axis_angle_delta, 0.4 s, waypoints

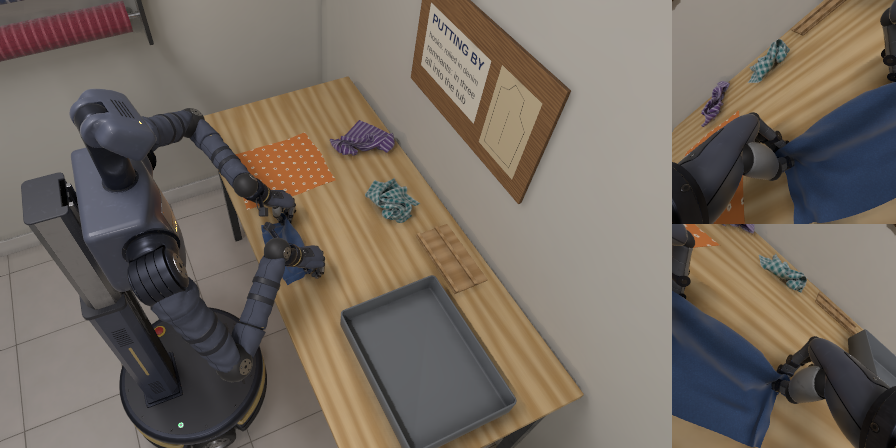R 462 -82 24, -1 5 -100, 99 11 0, 0, tips 18 37 125, 22 52 126, 8 50 126, -12 47 122, -28 49 109. L 453 117 24, 0 -6 -100, -100 -2 0, 0, tips 15 -38 125, 22 -52 126, 4 -52 126, -12 -47 122, -28 -49 109. Base. Camera 181 -938 1414, 24 56 -79, 92 -38 1

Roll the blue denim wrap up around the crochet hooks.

right position: 0.3 0.1 1.5; thumb: 0.2 3.9 -2.0; index: -0.4 -2.3 -1.1; middle: -0.4 -1.2 -0.7; ring: 0.0 0.1 0.0
left position: 0.2 -0.2 1.5; thumb: 0.5 -3.7 -1.9; index: -0.4 2.3 -1.1; middle: 0.1 1.1 -0.6; ring: 0.0 0.0 0.0; little: 0.0 0.0 0.0
base: 0.0 0.0 0.0
